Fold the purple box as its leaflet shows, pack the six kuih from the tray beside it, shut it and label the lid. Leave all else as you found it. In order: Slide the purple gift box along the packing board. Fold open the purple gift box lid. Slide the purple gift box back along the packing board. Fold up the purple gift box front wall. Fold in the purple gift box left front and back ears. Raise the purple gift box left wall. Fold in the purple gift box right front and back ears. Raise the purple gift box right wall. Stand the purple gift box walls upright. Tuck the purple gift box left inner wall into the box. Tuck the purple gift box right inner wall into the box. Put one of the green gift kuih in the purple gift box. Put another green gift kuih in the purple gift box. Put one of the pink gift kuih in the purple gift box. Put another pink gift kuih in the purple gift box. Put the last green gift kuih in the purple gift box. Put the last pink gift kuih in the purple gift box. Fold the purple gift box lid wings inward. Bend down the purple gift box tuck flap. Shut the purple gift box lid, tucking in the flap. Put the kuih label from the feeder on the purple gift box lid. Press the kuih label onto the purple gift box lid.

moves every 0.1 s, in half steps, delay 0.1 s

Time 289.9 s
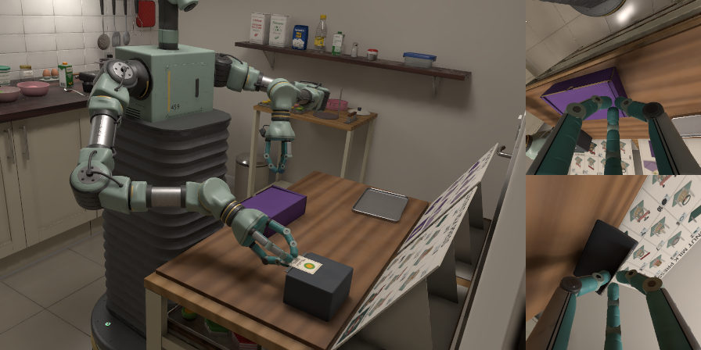C522 R520636473579534449529406482007t500488647i510506647m490506647e403613502 L519627587505595469542526587006t500511647i510495647m491494646e551584665

Rt500505500i494496499m506496499
Rt500506500
Rt500502499i498497498m503497498
Rt500505497i494495495m507495495
Rt500507495i490493493m510493493
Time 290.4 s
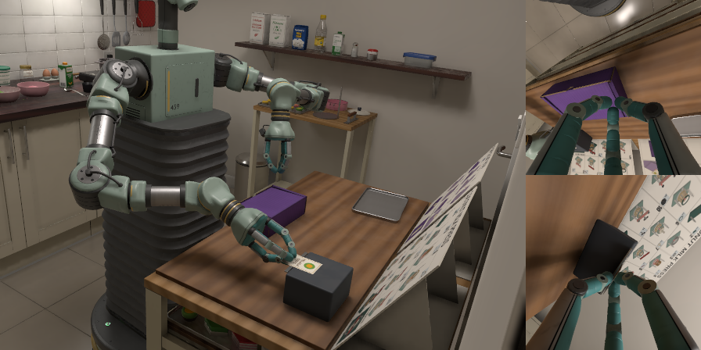C522 R520636473579534449529406482002t500491648i507506648m493506648e403613502 L519626588505595469542526587006t500511647i510495647m491494646e551584665

Ri491493494m509493494
hold
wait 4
R497498503
R497496503
R491486506
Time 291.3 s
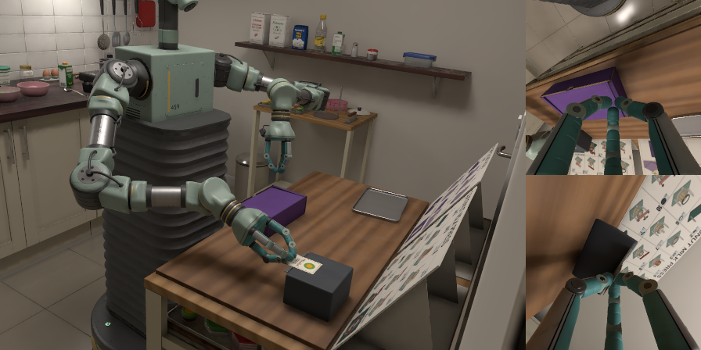C522 R520635473579534449528406482000t500492646i506505647m494505647e403613502 L519627587505595469542526587006t500511647i510495647m491494646e551584665

R485472510
R473452524 L516494509503490501500
R461430543 L547488522506474504500
R471430567 L583482536510456509500
R497448591 L607478544513442512500
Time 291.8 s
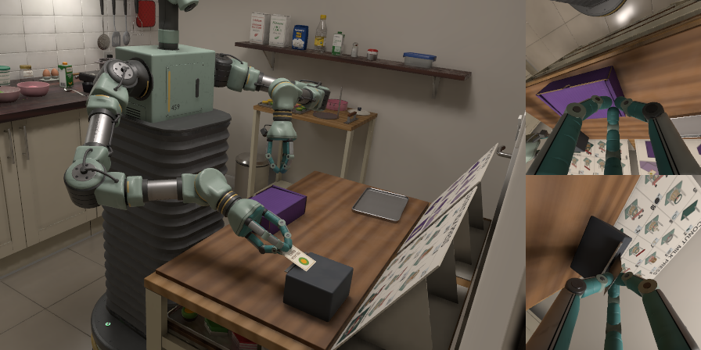C522 R516627477579534449529406482000t500492646i506504646m494504647e399610500 L524626589506596472534525591006t500511647i510495647m491494646e551581669

R523470607500498500500e550524519 L620478549516436513500
R536484615e567534527 L627476549518434512500
R539488616501494502500e569530529 L627476549518434512500
R537490616501486502500e565526528 L625474550518434512500
R536488615501480504500e562516525 L623474550516432513500
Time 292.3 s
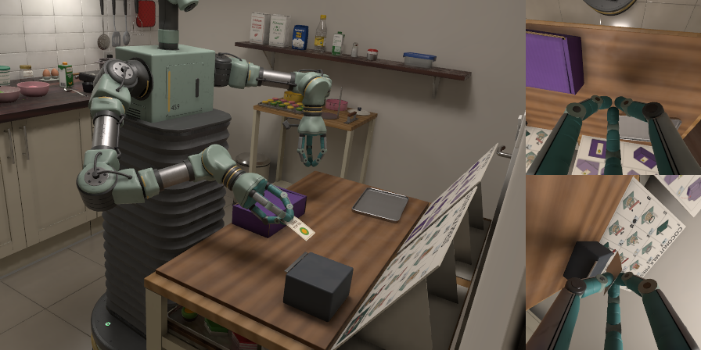C522 R521622500580535451530406482000t500492646i506504646m494504647e411616505 L551621600506599487486514598006t500511647i510495647m491494646e552571677

R536490613501478504500e559510524 L623474550516432513500
R536488613502476506500 L607478544515442511500
R537490615502476506500 L579484531511458506500
R537490615502476506500 L543490517508476503500
R536488613500476504500e568502531 L516494507
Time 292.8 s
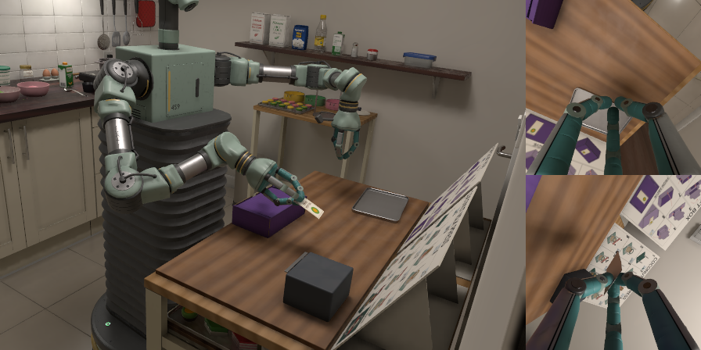C522 R530620525586538466536408486000t500492646i506504646m494504647e424619511 L574617609500600499445501584006t500511647i510495647m491494646e552565676

R536488613500476504500e568498531
R536488613501476504500e569494533
R536490613502476506500e569496539
R536490613502476506500e568494542
R536490613502476506500e567492545
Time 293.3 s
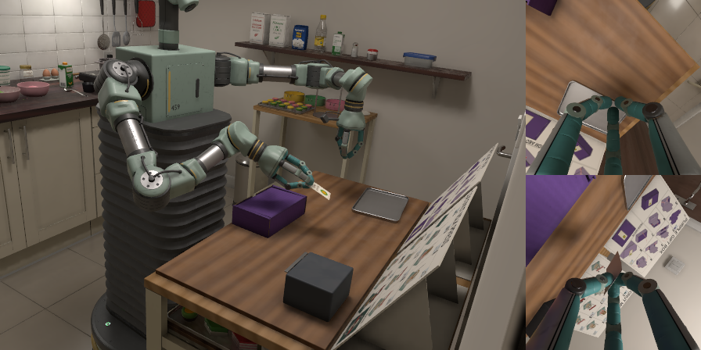C522 R538619548589541480540409492000t500492646i506504646m494504647e436619517 L575617610500600500443500582006t500511647i510495647m491494646e552565676

R536488613501476504500e567488545
R535488611501476504500e566484547
R536488613501476504500e564482548
R538488612501476504500e564480552
R536488613501476504500e562478555
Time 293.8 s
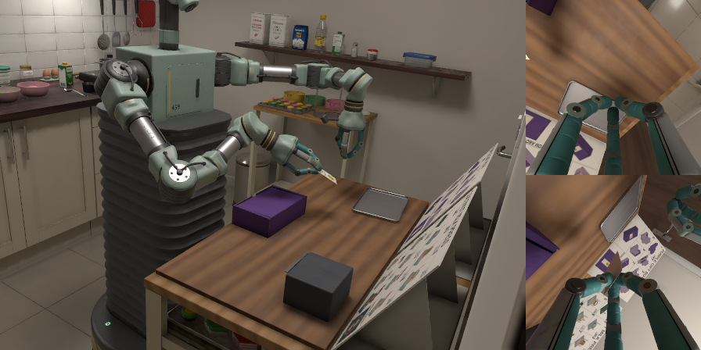C522 R548617575589545498545411500000t500492646i506504646m494504647e453616529 L575617610500600500443500582006t500511647i510495647m491494646e552565676

R529490590501482504500e550480545
R515492554
R503496518501496502500
R496496501500498500500
hold
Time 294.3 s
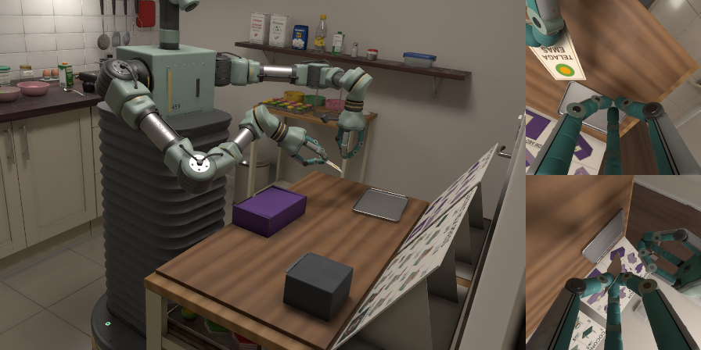C522 R553616590588547507547412504000t500492646i506504646m494504647e459613535 L575617610500600500443500582006t500511647i510495647m491494646e552565676

hold
hold
hold
R497498499 L498496501
hold
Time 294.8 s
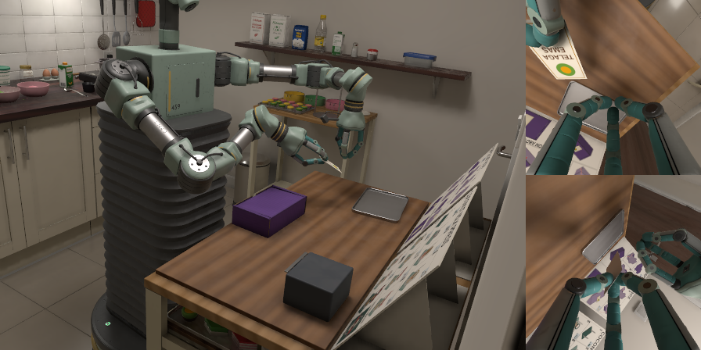C522 R553616590588547507547412504000t500492646i506504646m494504647e459613535 L575617610500600500443500582006t500511647i510495647m491494646e552565676

R497498497
hold
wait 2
B500500499
B498502494
B494505483
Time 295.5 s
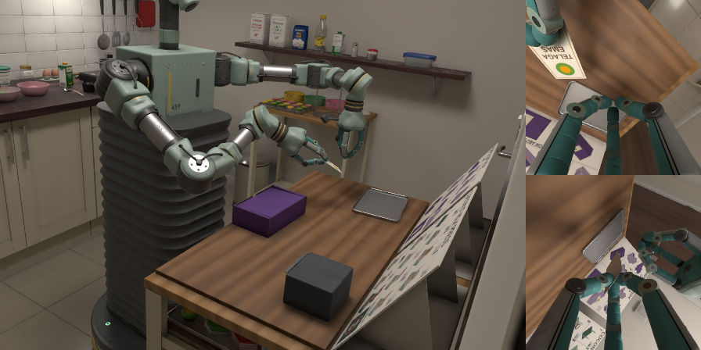C522 R553616590588547507547412504000t500492646i506504646m494504647e459613535 L575617609500600500443500582006t500511647i510495647m491494646e552565676

B488510469
B484514455
B480518444
B477521435
B474523427
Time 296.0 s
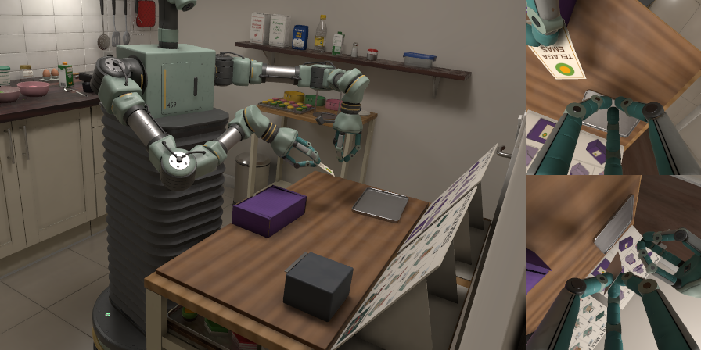C522 R543616580588547493547412496000t500492646i506504646m494504647e442613541 L568617596500600500457500590006t500511647i510495647m491494646e556565665

B472525421
B471527417
B471528416
B471527417
B472525421
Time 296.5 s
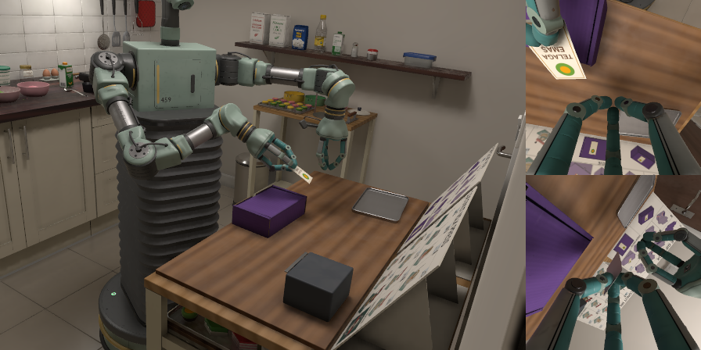C522 R522616567583547469544412484000t500492646i506504646m494504647e414613557 L551617575500600500484500599006t500511647i510495647m491494646e559565645

B474524427
B477521435
B481518444
B485514455
B489510468
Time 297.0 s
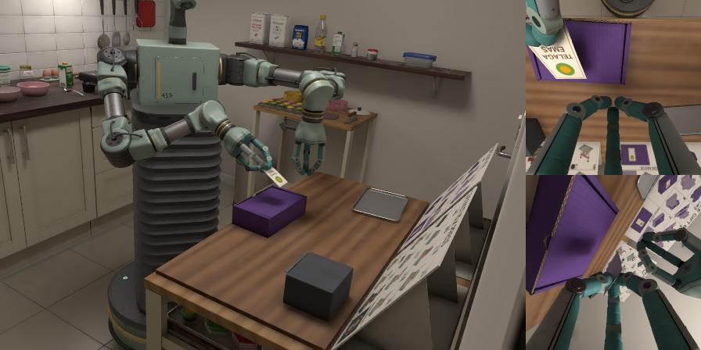C522 R505616561574547452539412475000t500492646i506504646m494504647e397613575 L535617562500600500506500600006t500511647i510495647m491494646e557565629

B493505482
hold
hold
hold
hold
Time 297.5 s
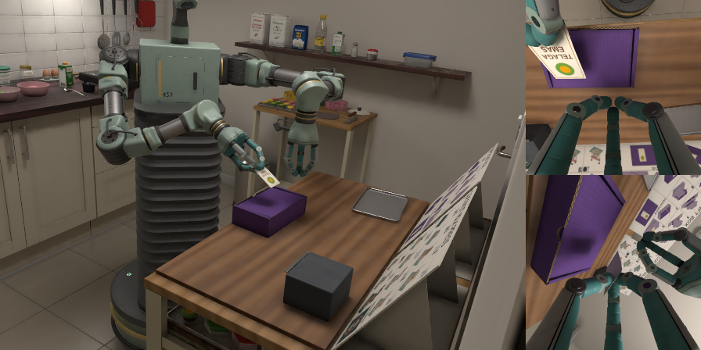C522 R502616560572547449538412473000t500492646i506504646m494504647e395613577 L532617561500600500509500600006t500511647i510495647m491494646e556565626

hold
hold
hold
hold
hold
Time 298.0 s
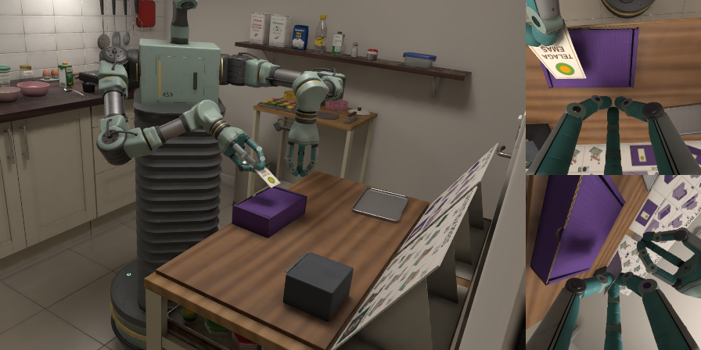C522 R502616560572547449538412473000t500492646i506504646m494504647e395613577 L532617561500600500509500600006t500511647i510495647m491494646e556565627

R505518496 L479514484
R513540493500502500500 L460530464
R519558490499502502500 L444544449
R519560490 L442544448
R514552492497502501500 L442548457
